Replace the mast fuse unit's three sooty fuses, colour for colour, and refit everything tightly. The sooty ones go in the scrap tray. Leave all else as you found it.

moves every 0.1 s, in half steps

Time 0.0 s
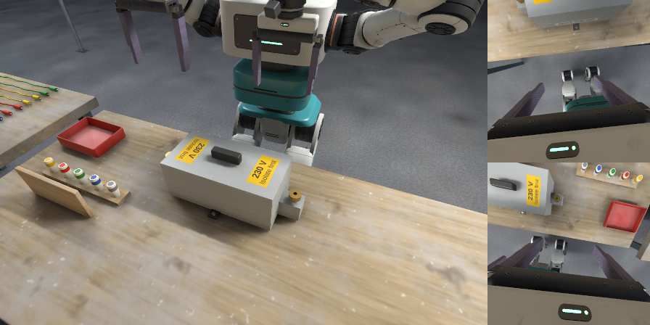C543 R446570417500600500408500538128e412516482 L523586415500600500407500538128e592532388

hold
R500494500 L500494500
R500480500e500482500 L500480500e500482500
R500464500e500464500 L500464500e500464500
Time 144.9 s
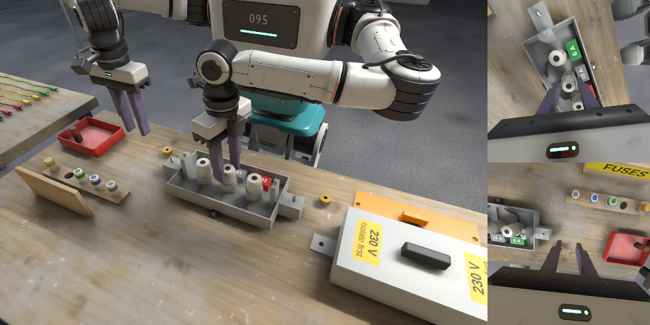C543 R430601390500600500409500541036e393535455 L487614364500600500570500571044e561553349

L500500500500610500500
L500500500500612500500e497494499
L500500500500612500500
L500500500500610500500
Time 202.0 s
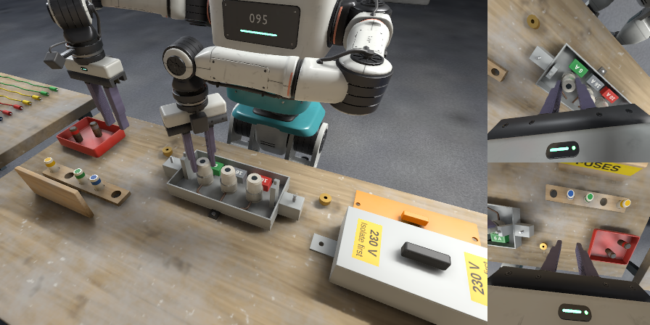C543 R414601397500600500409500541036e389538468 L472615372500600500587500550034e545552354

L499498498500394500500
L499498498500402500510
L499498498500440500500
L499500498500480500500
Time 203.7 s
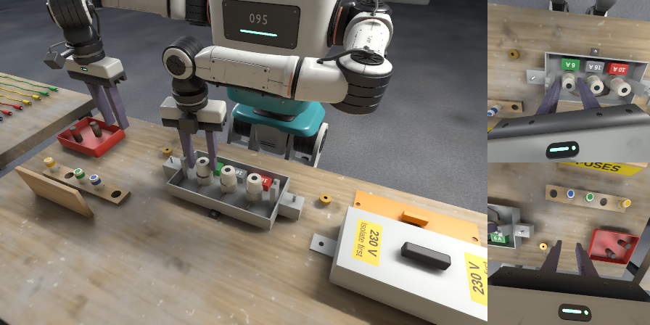C543 R414601397500600500409500541036e389538467 L472615371500600500596500472044e545552354

L500500500500612500500
L500500500500612500500
L500500500500610500500
L500500500500610500500
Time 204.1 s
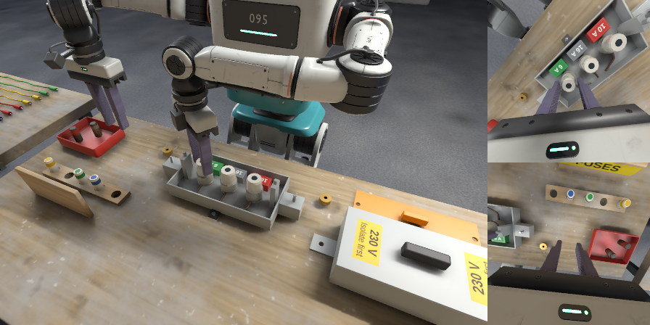C543 R414601397500600500409500541036e389538467 L472615371500600500552500415044e544552354

L500500500500610500500
L500500500500610500500
L500500500500610500500
L500500500500612500500
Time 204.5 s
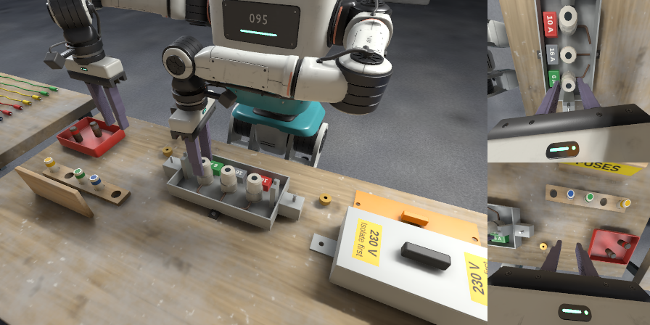C543 R414601397500600500409500541036e389538467 L472615371500600500462500407044e544552354

L500500500500612500500
L500500500500610500500
L500500500500610500500
L500500500502610499500
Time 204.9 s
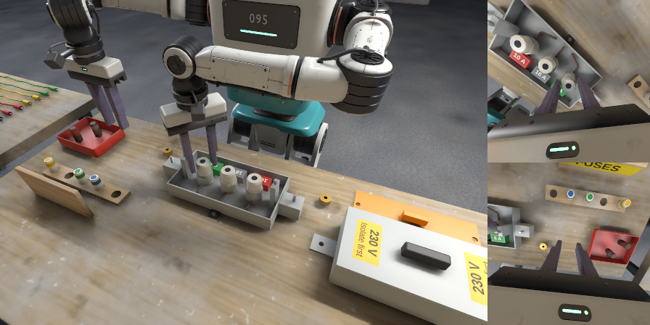C543 R414601397500600500409500541036e389538467 L472615371500600500406500466044e545552354

L500500500502610499500
L500500500500602500500
L500500500500564500500
L500500500500524500500
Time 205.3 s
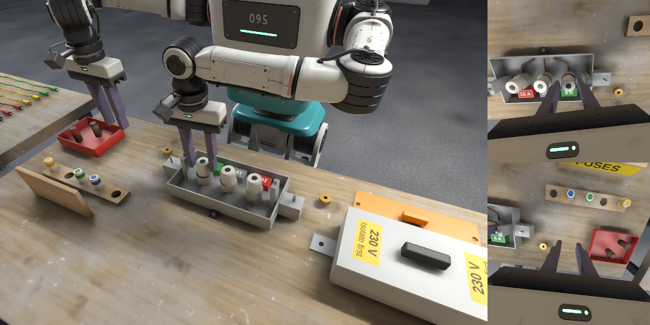C543 R414601397500600500409500541036e389538467 L472615371500600500406500534044e545552354

hold
L500500500500500500460
L500500500500498500460
L500500500500498500460
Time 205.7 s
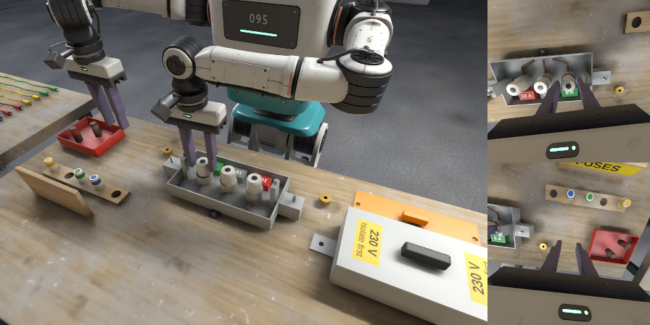C543 R414601397500600500409500541036e389538467 L471615371500600500406500535042e545552354

hold
L500500500500500500465
hold
L500500500500492500500
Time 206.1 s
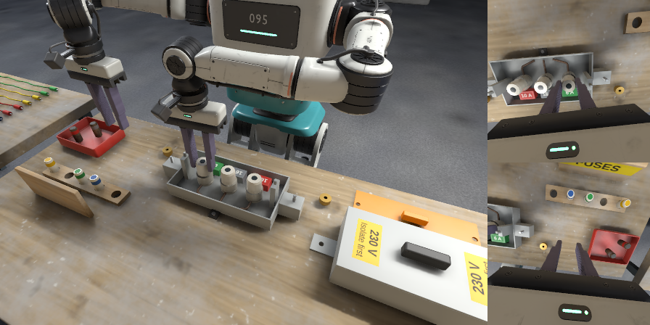C543 R414601397500600500409500541036e389538467 L472615371500600500406500534035e545552354

L500500500500454500500
L500500500500412500500
L500500500500394500500
L498500501500390500500
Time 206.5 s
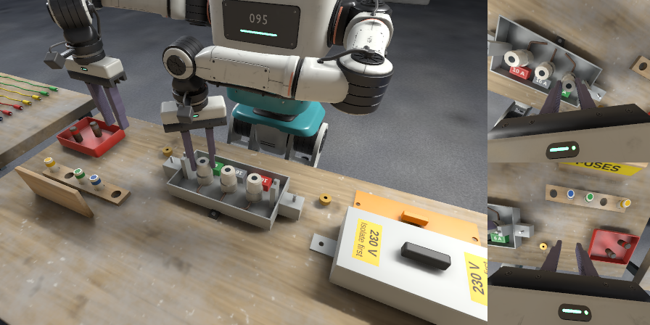C543 R414601397500600500409500541036e389538467 L472615371500600500404500471035e545552354

L498500501500390500500
L498500501500390500500
L498500501500388500500
L498500501500388500500
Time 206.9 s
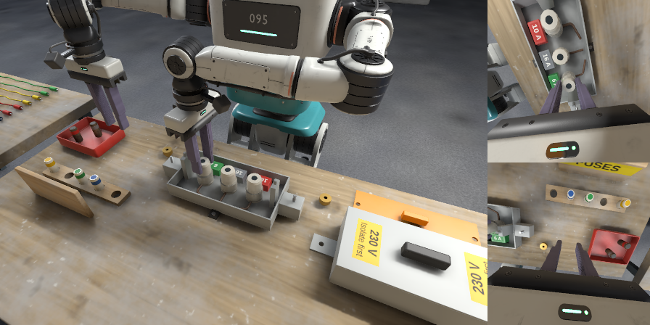C543 R415601397500600500409500541036e389538467 L472614371500600500457500409035e545552354

L498500501500390500500
L498500501500390500500
L498500501500390500500
L498500501500390500500
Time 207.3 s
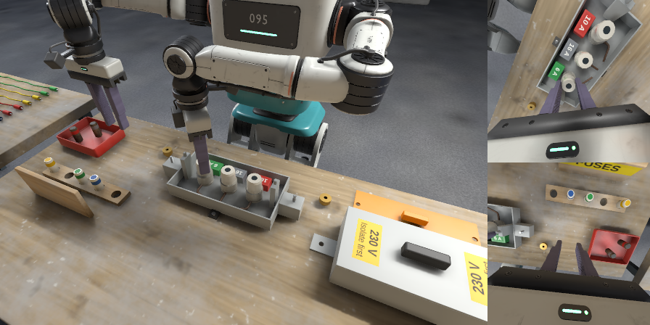C543 R415601397500600500409500541036e389538467 L472614371500600500538500408035e545552354

L498500501500388500500
L498500501500388500500
L500500500500390500500
L500500500500390500500
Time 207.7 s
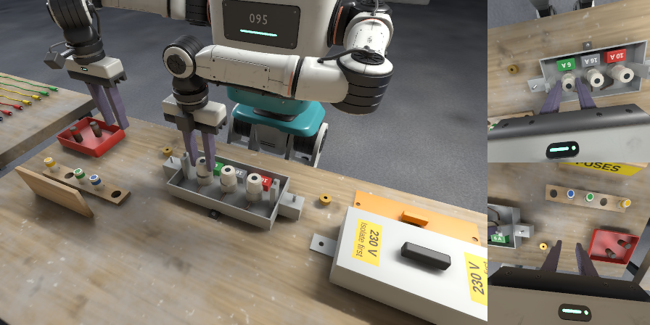C543 R414601397500600500409500541036e389538467 L472614371500600500594500466035e545552354

L500500500500390500500
L500500500500388500500
L500500500500388500500
L500500500500390500500
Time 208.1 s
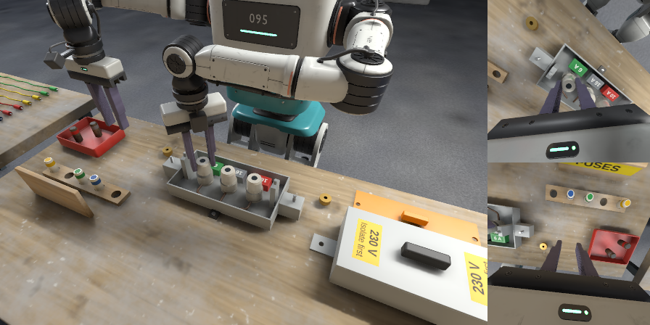C543 R414601397500600500409500541036e389538468 L472614371500600500588500547035e545552354

L500500500500390500500
L500500500500396500510
L500500500500436500500
L500500500500478500500
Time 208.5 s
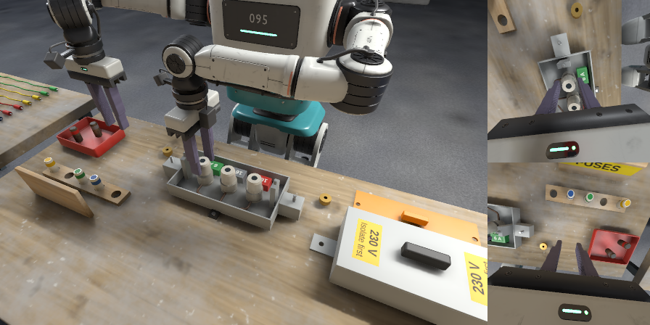C543 R414601397500600500409500541036e389538467 L472614371500600500546500589045e544552354

hold
L500500500500500500500
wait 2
L500500500500546500500
L500500500500592500500
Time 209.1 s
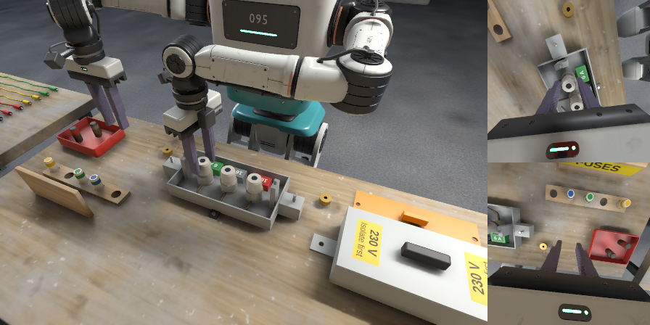C543 R414601397500600500409500541036e389538467 L472614371500600500565500576045e544552354

L500500500500610500500
L500500500500612500500
L500500500500610500500
L500500500500610500500
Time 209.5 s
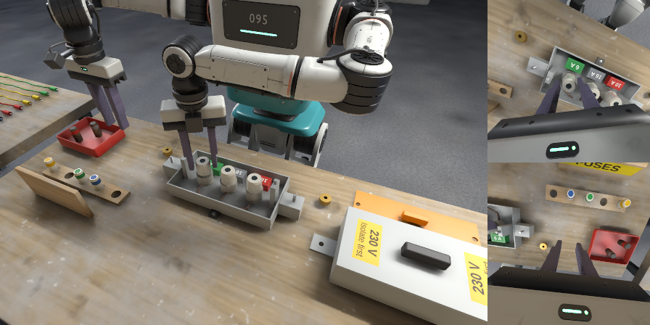C543 R414601397500600500409500541036e389538467 L472614371500600500600500503045e544552354

L500500500500610500500
L500500500500610500500
L500500500500612500500
L500500500500612500500
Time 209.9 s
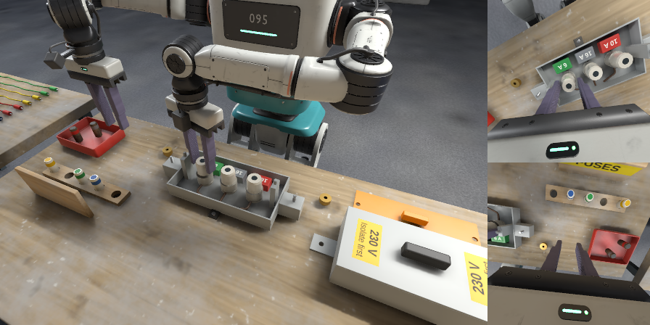C543 R414601397500600500409500541036e389538467 L472614371500600500569500427045e544552354

L500500500500610500500
L500500500500610500500
L499500498500610500500
L499500498500610500500
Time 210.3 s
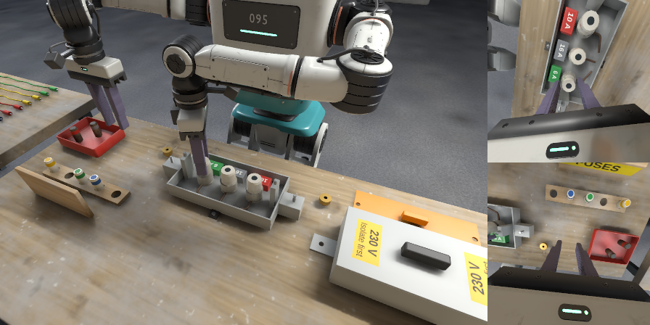C543 R414601397500600500409500541036e389538467 L472614371500600500492500400045e544552354

L500500500500610500500
L500500500502610499500
L500500500502610499500
L500500500500612500500
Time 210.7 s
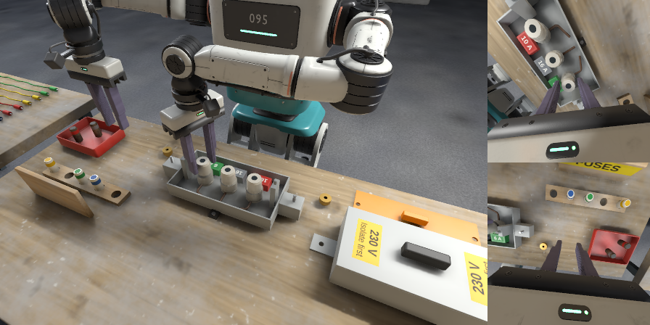C543 R414601397500600500409500541036e389538467 L472614371500600500421500439045e544552354

L501500502500612500500
L500500500500610500500
L500500500500610500500
L500500500500602500500
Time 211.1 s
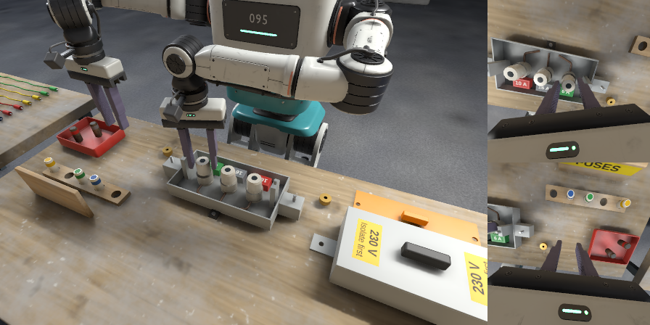C543 R414601397500600500409500541036e389538467 L472614371500600500400500507045e545552354

L500500500500564500500
L500500500500524500500
hold
L500500500500500500460
L500500500500498500460
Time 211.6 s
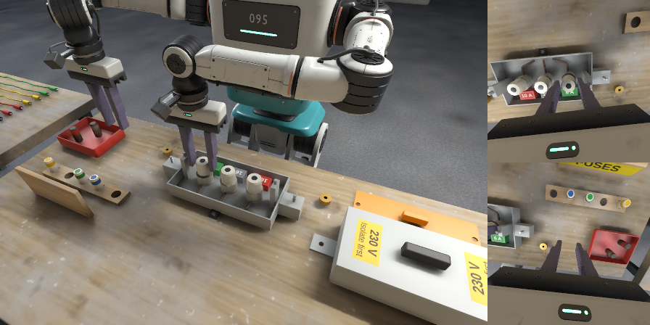C543 R414601397500600500409500541036e389538467 L472614371500600500407500536045e545552354

L500500500500498500460
hold
L500500500500500500460
hold
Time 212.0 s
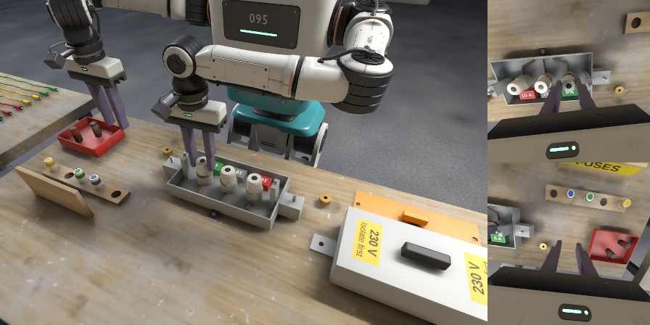C543 R415601397500600500409500541036e389538467 L472614371500600500406500535035e545552354

L500500500500492500500
L500500500500454500500
L500500500500412500500
L500500500500394500500
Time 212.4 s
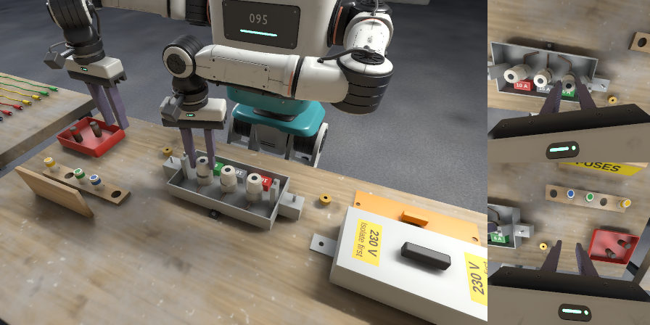C543 R414601397500600500409500541036e389538467 L472614371500600500401500512035e545552354

L500500500500390500500
L500500500500390500500
L500500500500390500500
L500500500500388500500
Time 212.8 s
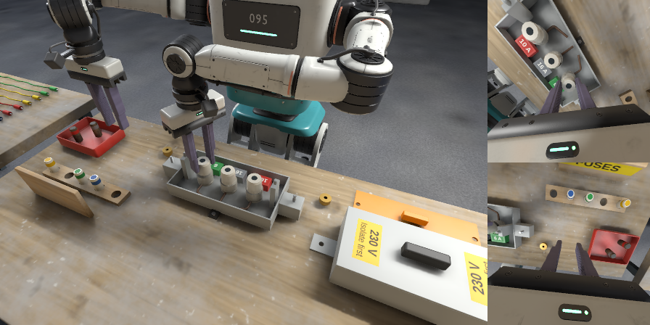C543 R414601397500600500409500541036e389538467 L472614371500600500431500427035e545552354

L500500500500388500500
L500500500500390500500
L500500500500390500500
L500500500500390500500
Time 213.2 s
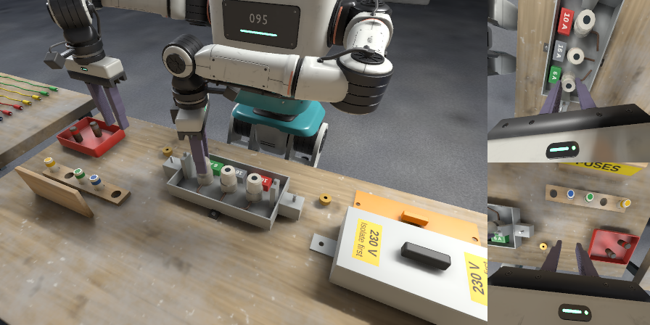C543 R414601397500600500409500541036e389538467 L472614371500600500497500400035e545552354

L500500500500388500500
L500500500500388500500
L500500500500390500500
L500500500500390500500
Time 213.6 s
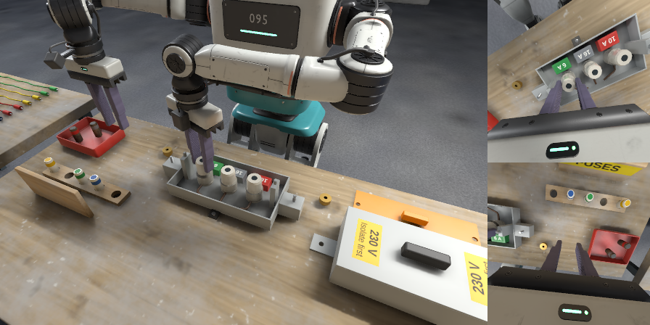C543 R414601397500600500409500541036e389538467 L472614371500600500579500439035e545552354

L500500500500390500500
L500500500500388500500
L500500500500388500500
L500500500500390500500
